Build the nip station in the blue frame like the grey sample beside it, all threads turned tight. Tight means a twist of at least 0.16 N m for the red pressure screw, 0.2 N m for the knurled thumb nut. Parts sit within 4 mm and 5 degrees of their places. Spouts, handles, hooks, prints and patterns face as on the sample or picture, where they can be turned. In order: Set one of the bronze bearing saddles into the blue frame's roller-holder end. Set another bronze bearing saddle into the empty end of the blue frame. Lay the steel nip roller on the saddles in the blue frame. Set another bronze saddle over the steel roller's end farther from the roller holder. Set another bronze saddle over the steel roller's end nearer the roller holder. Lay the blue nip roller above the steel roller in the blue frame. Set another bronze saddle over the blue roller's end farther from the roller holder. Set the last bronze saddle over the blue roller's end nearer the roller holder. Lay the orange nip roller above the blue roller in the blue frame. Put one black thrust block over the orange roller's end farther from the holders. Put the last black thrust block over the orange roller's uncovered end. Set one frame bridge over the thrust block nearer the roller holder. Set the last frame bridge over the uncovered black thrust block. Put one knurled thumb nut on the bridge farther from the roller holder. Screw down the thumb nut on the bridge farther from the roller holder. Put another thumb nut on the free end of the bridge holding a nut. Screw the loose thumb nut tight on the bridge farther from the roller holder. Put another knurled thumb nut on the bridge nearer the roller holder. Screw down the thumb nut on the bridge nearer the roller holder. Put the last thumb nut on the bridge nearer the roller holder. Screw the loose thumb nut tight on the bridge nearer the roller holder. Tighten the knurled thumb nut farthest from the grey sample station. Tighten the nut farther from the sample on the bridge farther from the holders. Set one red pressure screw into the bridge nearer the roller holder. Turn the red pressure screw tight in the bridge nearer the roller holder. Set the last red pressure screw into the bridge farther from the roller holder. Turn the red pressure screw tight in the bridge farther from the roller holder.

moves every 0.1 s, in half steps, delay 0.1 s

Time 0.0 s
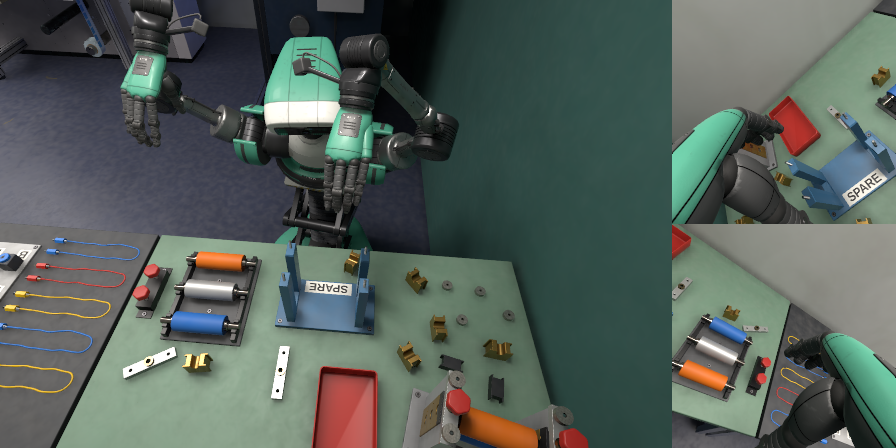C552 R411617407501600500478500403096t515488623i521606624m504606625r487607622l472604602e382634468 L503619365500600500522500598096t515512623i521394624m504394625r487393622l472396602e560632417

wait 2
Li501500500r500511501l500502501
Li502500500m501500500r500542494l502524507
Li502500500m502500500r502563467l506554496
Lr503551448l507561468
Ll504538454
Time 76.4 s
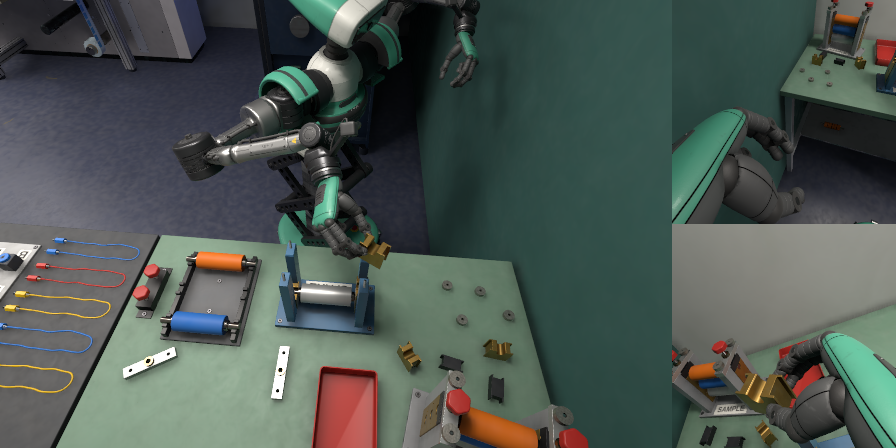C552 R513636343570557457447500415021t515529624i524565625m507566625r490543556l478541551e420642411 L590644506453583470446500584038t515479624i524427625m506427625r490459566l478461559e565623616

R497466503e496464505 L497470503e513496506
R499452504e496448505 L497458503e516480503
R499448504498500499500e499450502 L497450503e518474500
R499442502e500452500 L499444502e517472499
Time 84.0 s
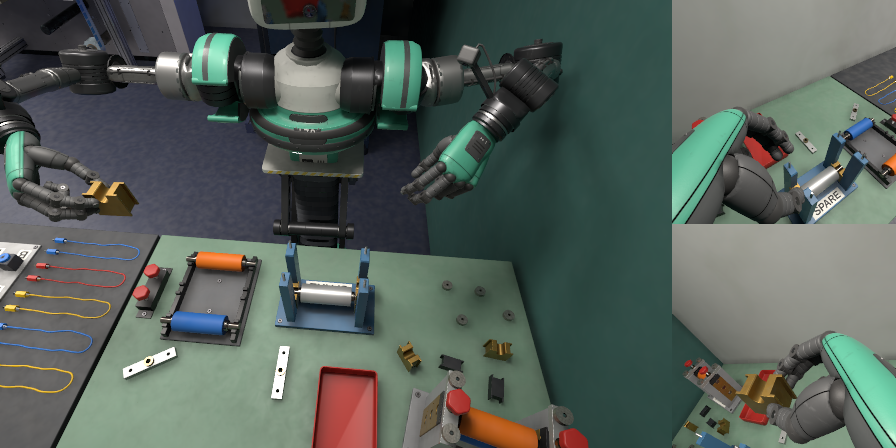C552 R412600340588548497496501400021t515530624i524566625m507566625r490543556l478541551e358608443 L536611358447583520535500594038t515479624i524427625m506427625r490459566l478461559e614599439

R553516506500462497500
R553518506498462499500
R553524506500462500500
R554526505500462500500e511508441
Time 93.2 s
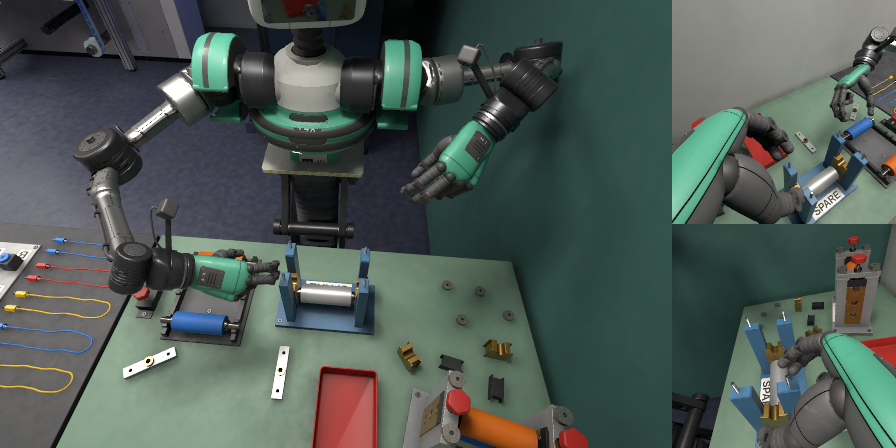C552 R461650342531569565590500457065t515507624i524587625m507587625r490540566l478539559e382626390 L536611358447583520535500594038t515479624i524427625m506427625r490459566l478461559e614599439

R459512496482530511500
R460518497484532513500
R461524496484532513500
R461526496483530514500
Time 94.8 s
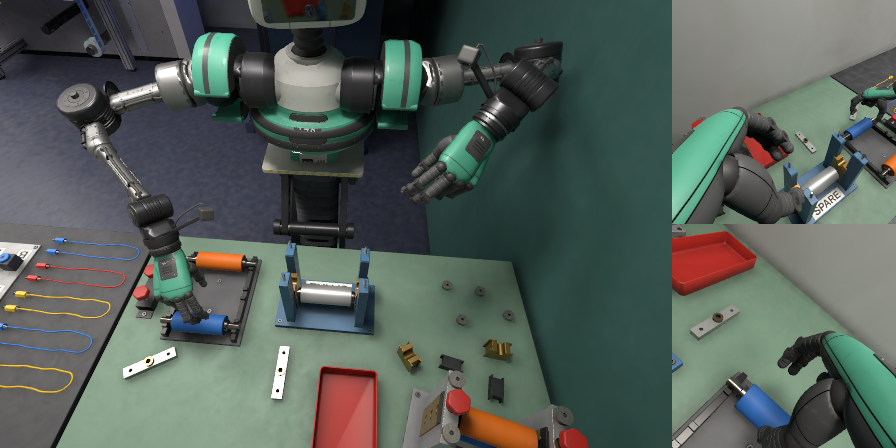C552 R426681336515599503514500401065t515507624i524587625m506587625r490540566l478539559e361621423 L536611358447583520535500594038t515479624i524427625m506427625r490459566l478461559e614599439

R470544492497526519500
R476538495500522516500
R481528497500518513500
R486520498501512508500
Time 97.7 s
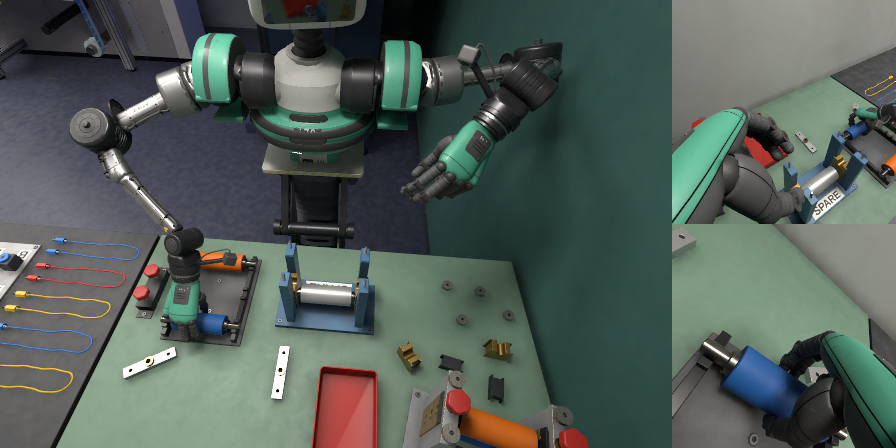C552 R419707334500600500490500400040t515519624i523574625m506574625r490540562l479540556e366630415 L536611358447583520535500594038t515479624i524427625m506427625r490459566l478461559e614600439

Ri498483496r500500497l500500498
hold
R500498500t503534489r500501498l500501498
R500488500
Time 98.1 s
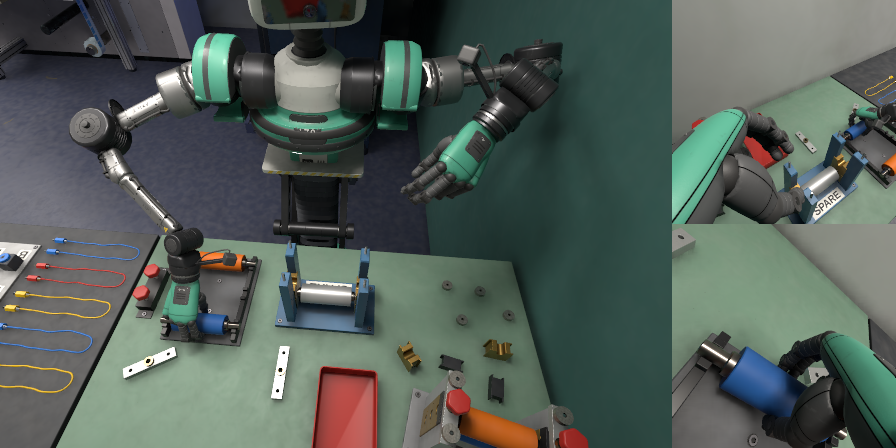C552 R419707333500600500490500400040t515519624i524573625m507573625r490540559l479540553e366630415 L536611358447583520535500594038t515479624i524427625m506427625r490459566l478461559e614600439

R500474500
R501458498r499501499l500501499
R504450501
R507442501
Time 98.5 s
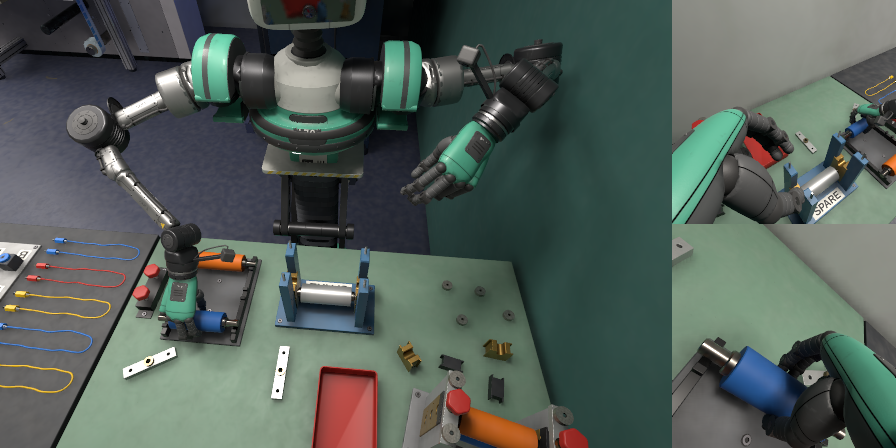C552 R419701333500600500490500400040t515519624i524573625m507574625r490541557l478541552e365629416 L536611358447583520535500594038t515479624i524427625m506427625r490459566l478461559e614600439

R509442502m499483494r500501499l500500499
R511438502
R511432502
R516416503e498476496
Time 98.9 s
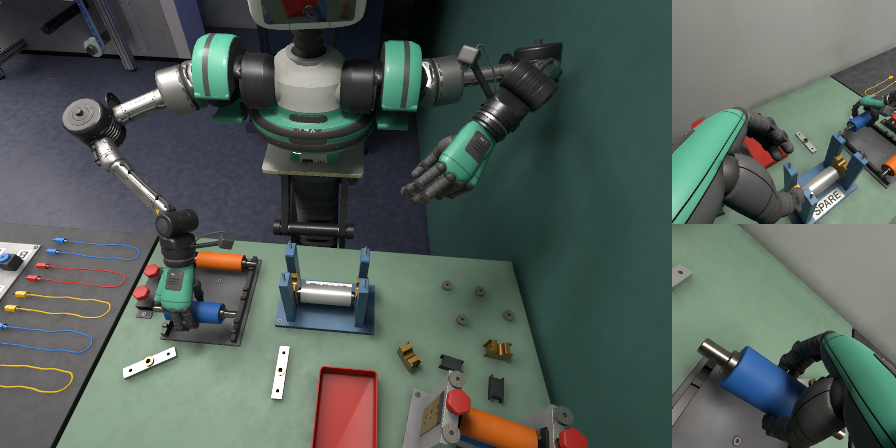C552 R421689334500600500490500400040t515519624i524573625m507574625r490542556l478542551e364626417 L536611358447583520535500594038t515479624i524427625m506427625r490459566l478461559e614600439

R520400504e499472492
R523392504e502470486
R527392505e503472481
R539394507
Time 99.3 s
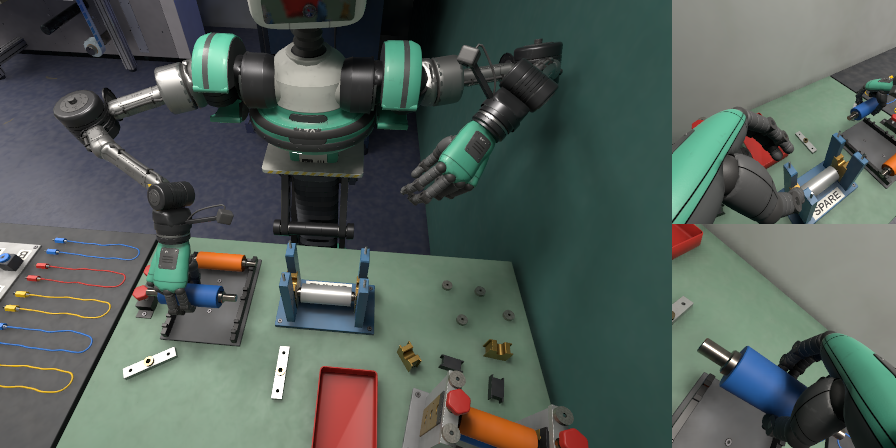C552 R426669335500600500490500400040t515519624i524573625m507574625r490542556l478542551e363620415 L536612358447583520535500594038t515479624i524427625m506427625r490459566l478461559e614599439

R547400509
R563412512
R579426515
R592444519
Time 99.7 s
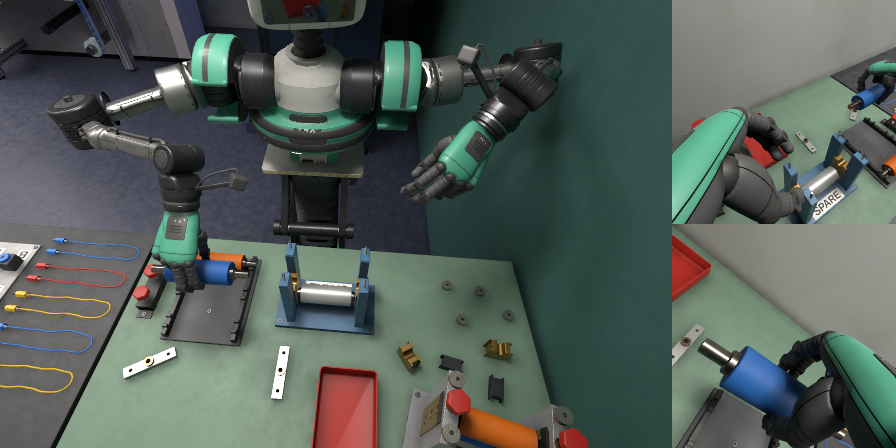C552 R437649337500600500490500400040t515519624i524573625m507574625r490542556l478542551e367616407 L536611358447583520535500594038t515479624i524427625m506427625r490459566l478461559e614600439

R599462520e560484422
R602478522e568486424
R604490524e573492428
R605500525e583496432
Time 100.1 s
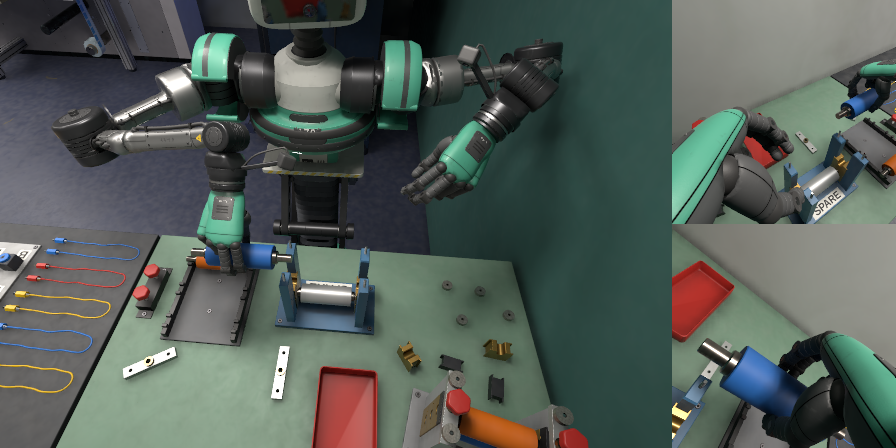C552 R459643341500600500490500400040t515519624i524573625m507574625r490542556l478542551e379613391 L536611358447583520535500594038t515479624i524427625m506427625r490459566l478461559e614599439

R605508522e588498438
R602518522e587502448
R597530523e583492458
R584552519e571492469
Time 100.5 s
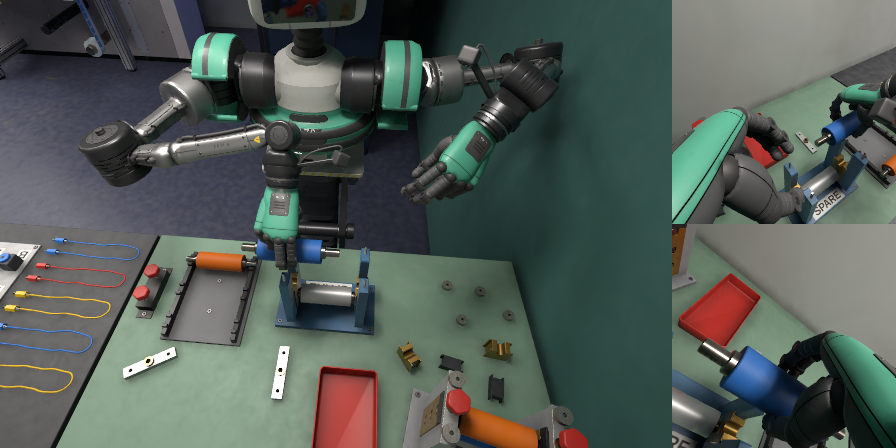C552 R481646346500600500490500400040t515519624i524573625m507574625r490542556l478542551e398613377 L536611358447583520535500594038t515479624i524427625m506427625r490459566l478461559e614599439

R566570515e558512479
R543588511e542534488
R526594507e527544497
R510588504e511540502
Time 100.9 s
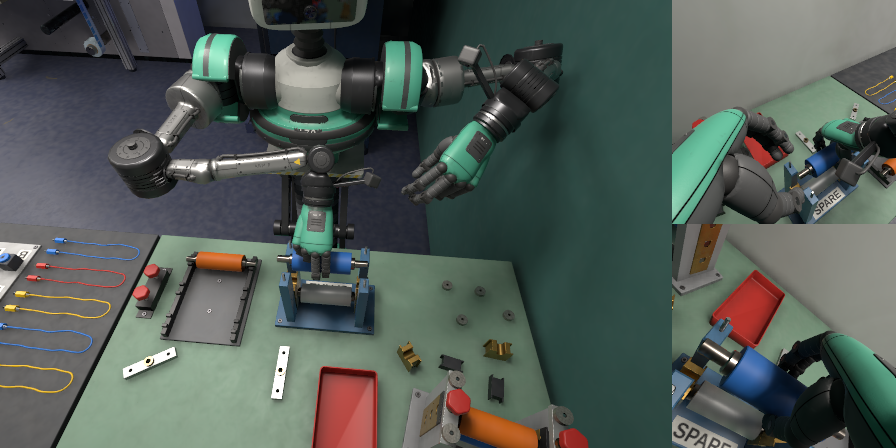C552 R495664348499600501490501400040t515519624i524573625m507574625r490542556l478542551e411616372 L536612358447583520535500594038t515479624i524427625m506427625r490459566l478461559e614600439

R500578503498498499500e502532504
R497556503
R499530502
R500510500
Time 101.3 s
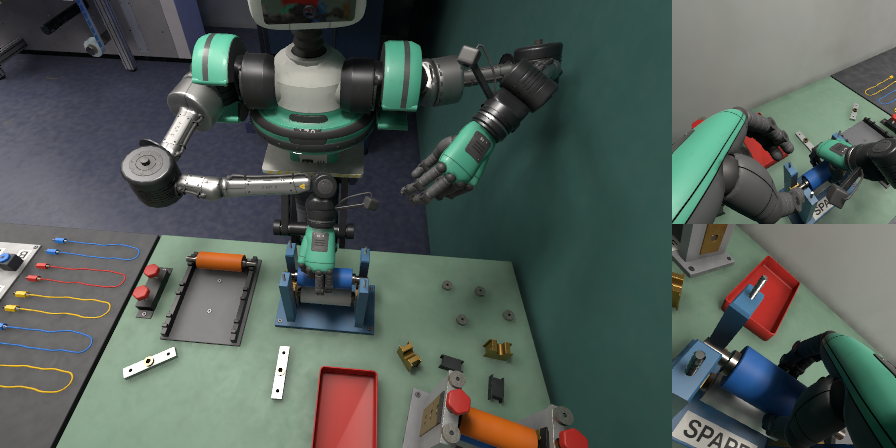C552 R495679349500600500491500400040t515519624i524573625m507574625r490542556l478542551e413623372 L536612358447583520535500594038t515479624i524427625m506427625r490459566l478461559e614600439

R500500500
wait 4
R499494502
hold
hold
hold
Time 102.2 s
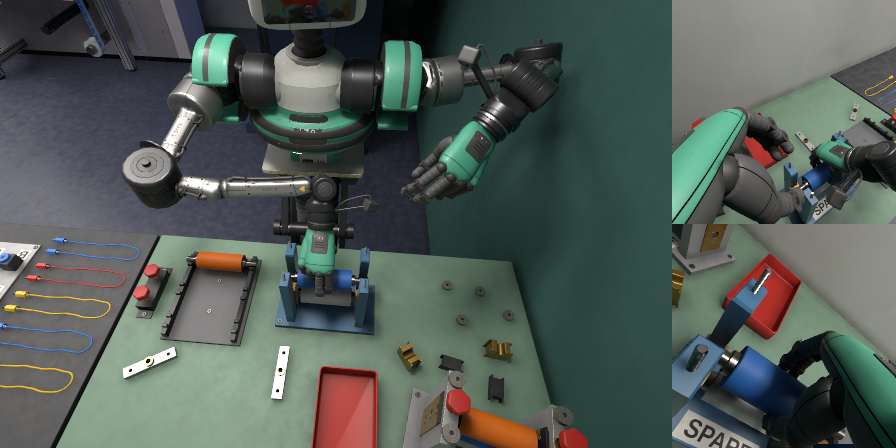C552 R495680349500600500491500400040t515519624i524573625m507574625r490542556l478542551e413624373 L536612358447583520535500594038t515479624i524427625m506427625r490459566l478461559e614600439

R500496500500502503500
R503500503500502506500
R505504504500500506500
R503506503
R500506500
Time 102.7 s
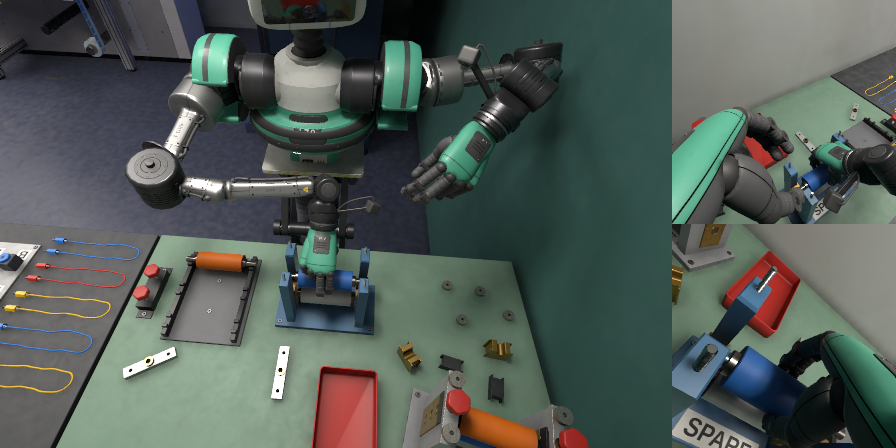C552 R496681349497600501490500400040t515519624i524573625m507574625r490542556l478542551e415624372 L536612358447583520535500594038t515479624i524427625m506427625r490459566l478461559e614600439

R499506502
R500506503
R502508501
R502508501499500502500
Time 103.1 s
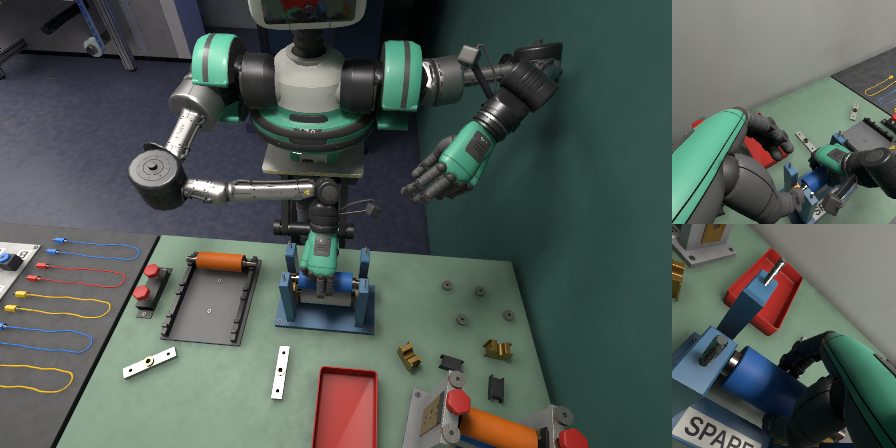C552 R496683349497600501490500400040t515519624i524573625m507574625r490542556l478542551e415625372 L536612358447583520535500594038t515479624i524427625m506427625r490459566l478461559e614600439

R502506501
R500506503
R499508502
R499508502
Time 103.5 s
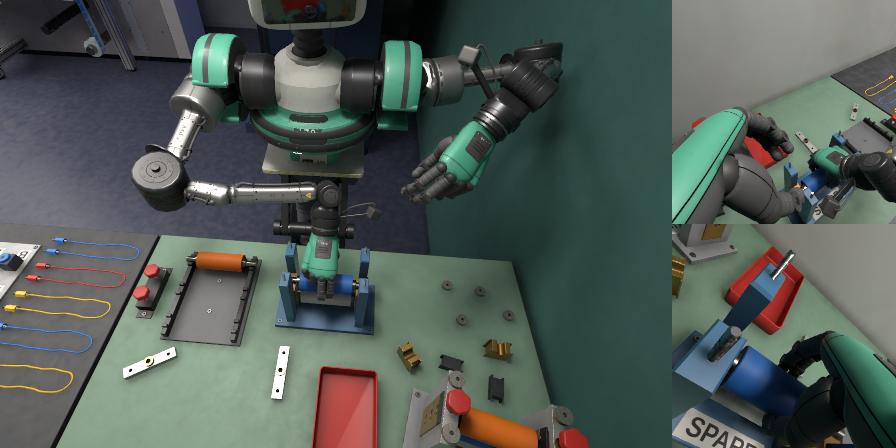C552 R496686349496600500490500400039t515519624i524574625m507574625r490542556l478542551e416627372 L536612358447583520535500594038t515479624i524427625m506427625r490459566l478461559e614600439

R500508503
hold
R500496500
R499496502
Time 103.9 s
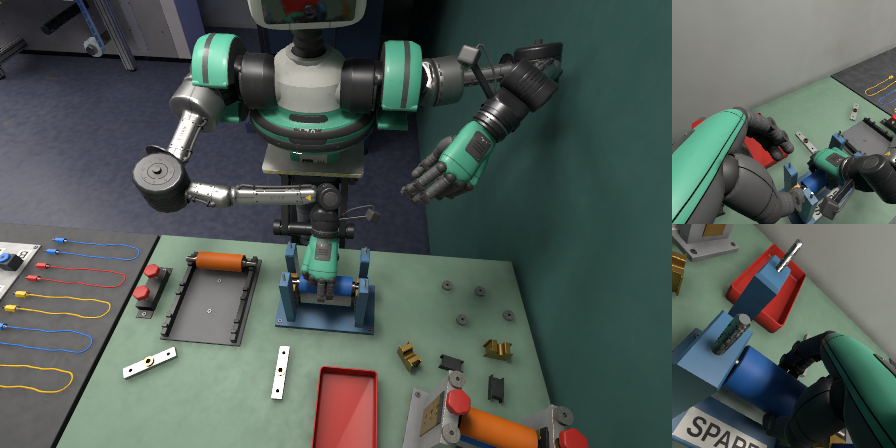C552 R496688349496600500490500400039t515519624i524573625m507574625r490542556l478542551e416628373 L536612358447583520535500594038t515479624i524427625m506427625r490459566l478461559e614600439

R500496503
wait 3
Rt502532490i498484496m499484495r500501500 Lt500502500i500498500m500499500
R500500503t501516497i499492499m499492498 L501500496500504497500t500503500i500497500m500497500
R500498503t500499500i501500500m500499500r500499500 L503504487497508495500
R500488503i500501500m500501500r500499500 L505512473495512490500
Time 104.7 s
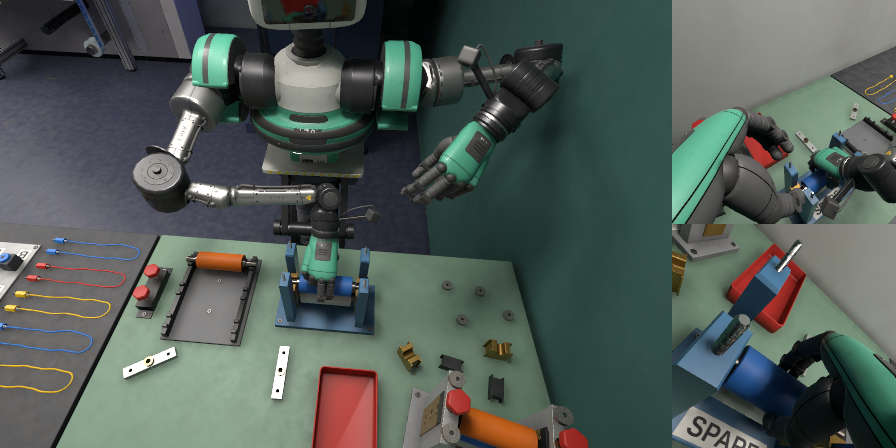C552 R496688349496600500490500400040t515519624i523574625m506574626r490543556l478542551e416628373 L536612358448583520536500593040t514481624i524425625m506425625r490459566l478461559e614600437

R499474502t500498500i500501500m500501500 L504522461493518486500
R500448500t500498500i499501500m500501500 L505536451492524482500
R500426500t500497500i500502500m500502500 L507550446490528481500
R500410500t500492500i500508500m500507499r500498502l500499501e498456493 L509566444487528481500
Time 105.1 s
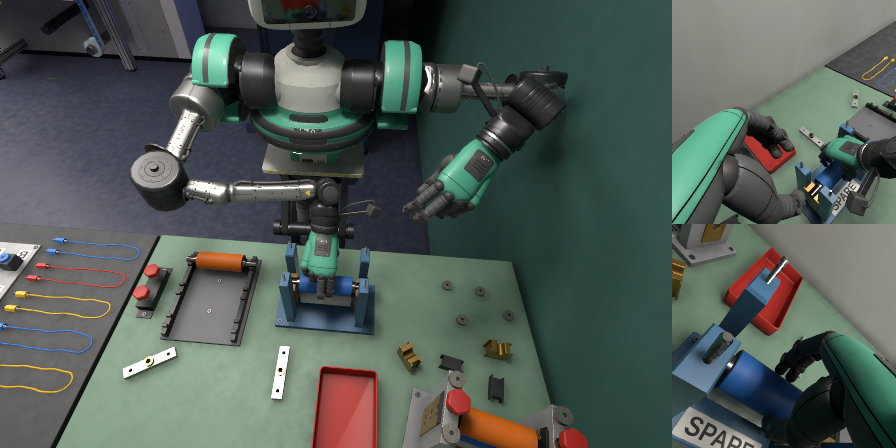C552 R496682349496600500490500400045t515517624i524577626m507577626r490542556l478542551e415625372 L537617350459589522549500587043t514482624i524424625m506424625r490459566l478461559e614610423

R497400503503500500500r500499506l501498505 L509578447486528480500
R484400513505498494500i500504500r500499506l500499504 L509586450486526483500
R466406521506496490500t500499500l501499506 L508592454486526485500
R441424523504502493500r500500502e433458519 L505596457486524485500
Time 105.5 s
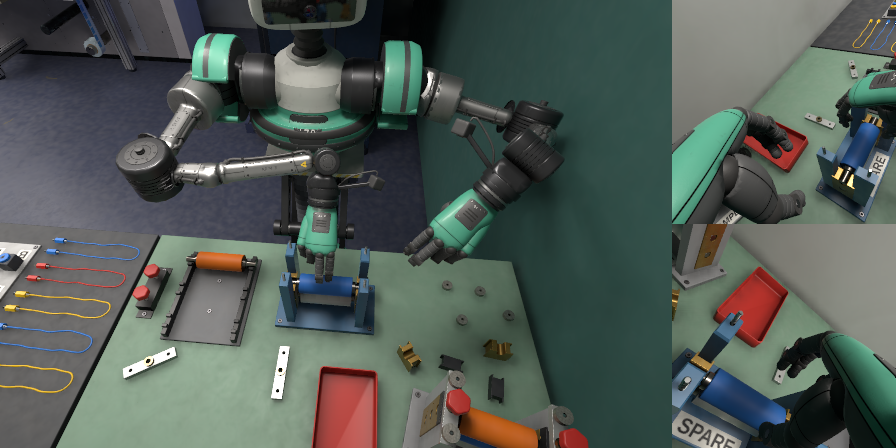C552 R495661350498600501491501400059t515510624i524584626m507583625r490540561l478540554e413617372 L540633338476595521566500575043t514482624i524424625m506424625r490459566l478461559e610620410

R419448520501510498500r500500502l501499504e427452527 L506596460486520485500
R407488510499510502500r500500502l500500502e418476537 L506596463486518488500
R405524497499508504500r500500502e417506544 L506598466487518491500
R408548487499506504500r500500502e419520551 L507600467487518491500
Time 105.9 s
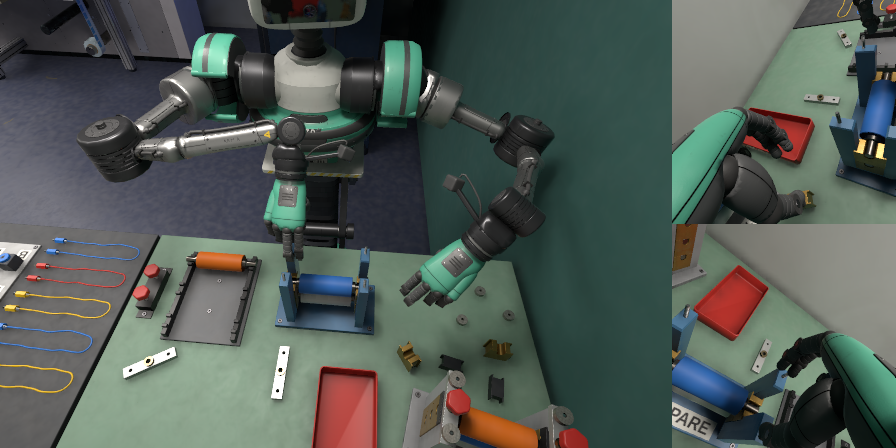C552 R479650354502600502487502401059t515510624i524583626m507584625r490540564l479539559e397610378 L542655328489598515578499563043t514482624i524424625m506424625r490459566l478461559e606627406

R415558482500502503500e425522557 L506600468487518491500
R419566480500500503500e433528559 L505602470488516492500
R422570480500498503500e438538563 L505600473490514494500
R423570479499498504500e444528562 L505586476490512494500
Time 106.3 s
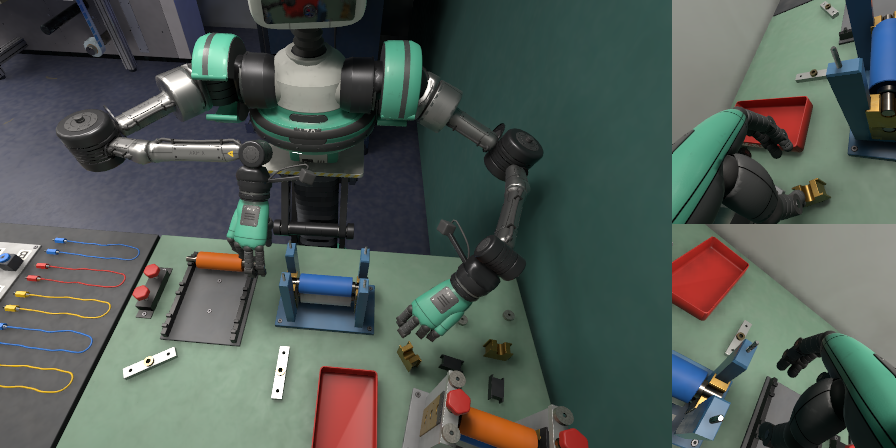C552 R460662351499600501485501401059t515510624i524583626m507584625r490540566l479539559e380615390 L544677321496600507586500552043t514482624i524424625m506424625r490459566l478461559e603635403

R425572477499498504500 L506572481491510495500
R427572477499496502500 L503554487493508496500
R429572478499496502500 L502538491496506499500
R435562481499496502500 L501518496
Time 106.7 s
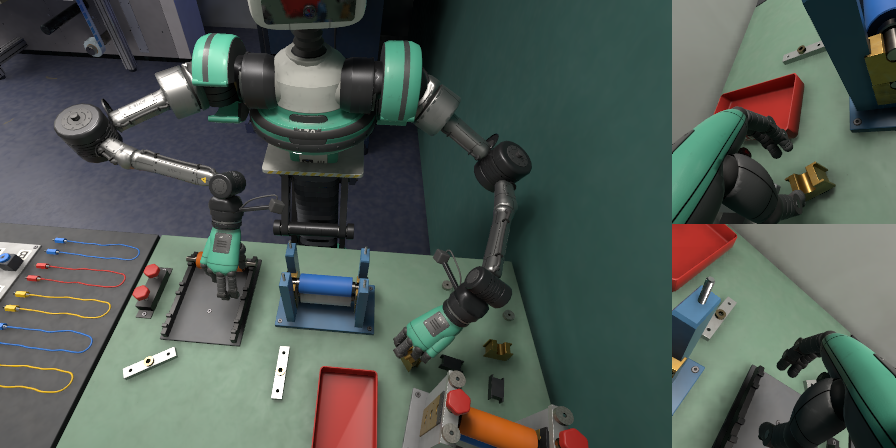C552 R444678346497600501487501401059t515510624i524583626m507584625r490540566l479539559e370620403 L545693316500600501589499545043t514482624i524424625m506424625r490459566l478461559e599641401

R448552484 L498504499498500499500
R462538489
R475526492499498502500
R488512495
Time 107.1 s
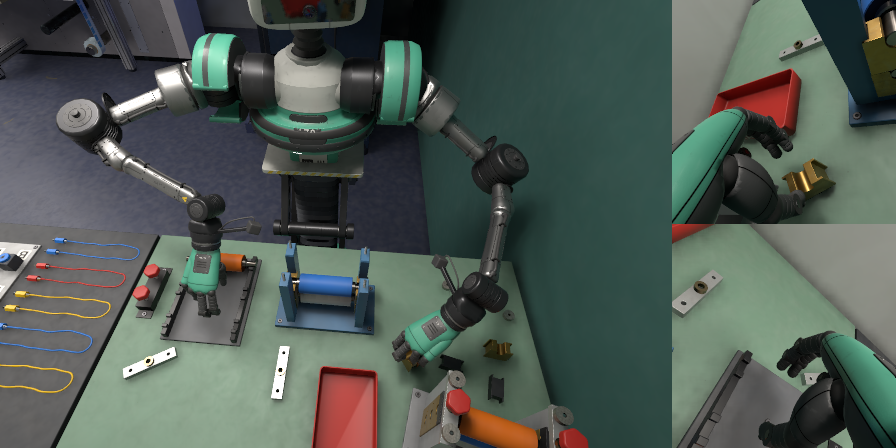C552 R432690342496600501489500401059t515510624i524583626m507584625r490540566l479539559e366622411 L545696316501600500590499544043t514482624i524424625m506424625r490459566l478461559e598642401

R496504499500500500500
hold
hold
L503508500
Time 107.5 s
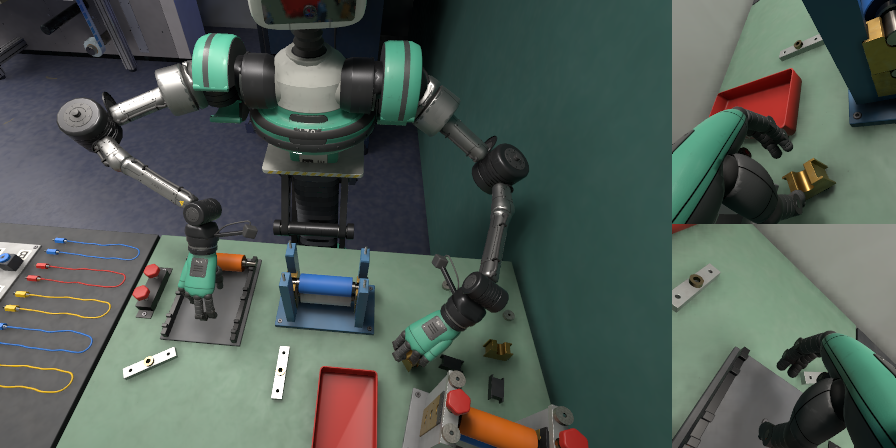C552 R430691342496600501490500401059t515510624i524583626m507584625r490540566l479539559e365623412 L545696316501600500590499544043t514482624i524424625m506424625r490459566l478461559e598642401

L503516500
L503528500502502501500
L504538498
L503542500
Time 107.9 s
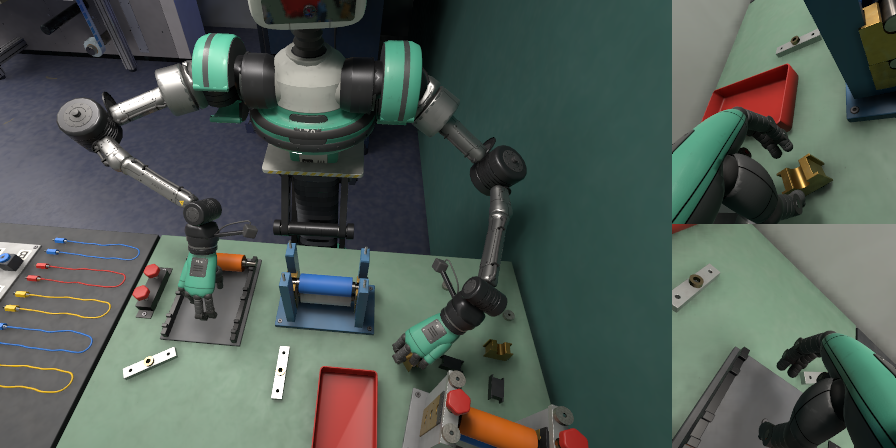C552 R430691342496600501490500401059t515510624i524583626m507584625r490540566l479539559e365623412 L546700315500600501590500543043t514482624i524424625m506424625r490459566l478461559e597643401

L502540501t501497500i500503500m500502500
L502530501i500502500m500501500
L500520500t501486498i499507499m500506499r500500498l501500499
L500510500t500498500i500502500m500503500r500501500l501500500
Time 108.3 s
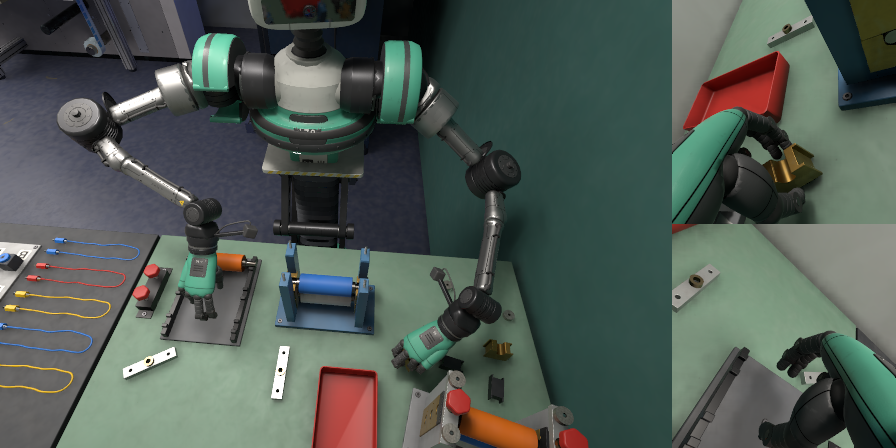C552 R430691342496600501490500401059t515510624i524583626m507584625r490540566l479539559e365623412 L546708315500600501590500543039t515479624i524426625m506425625r490459566l478461559e595647400

Lt500491499i500505499m500505499r500500499l500500499
Lt500505502i501499501m500500501r500500501l500500501
Lt500502501i500501500m500501501
Lt500499501i500498500m500506501
Lt500496500i500499500m500511500
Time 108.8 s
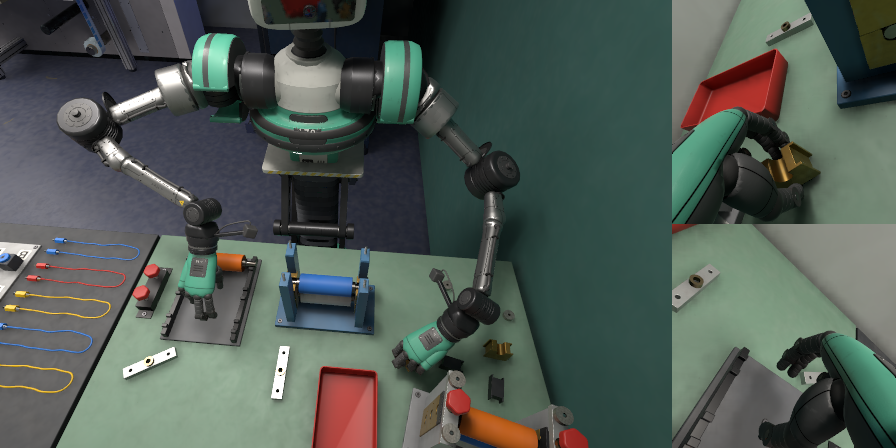C552 R430691342496600501490500401059t515510624i524583626m507584625r490540566l479539559e365623412 L546709315500600501590500543032t515476624i524429625m506429625r490460566l479461560e595647400

Lt500495500m500501500
L500500500t500496500m500498499
Lt500493498i500503499m500504498r500500499
L500500500499500502500t501481494i499509498m499512496r500500497l500500498
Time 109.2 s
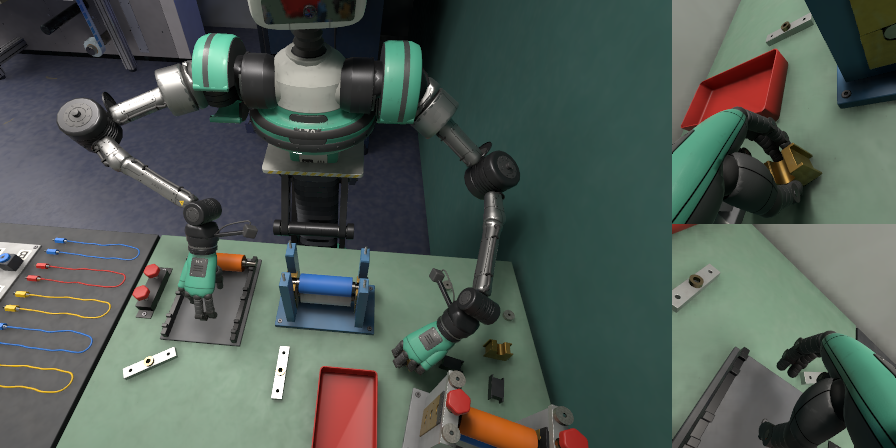C552 R430691342496600501490500401059t515510624i524583626m507584625r490540566l479539559e365623412 L546709315500600501590499543027t515472625i524428625m506431625r490460566l479461560e595647400

Lt503471488i498515496m499518493
Lt503469487i498514497m499518493r500500497l501500497
Lm499518493r500500497
Lr500500497l501499498
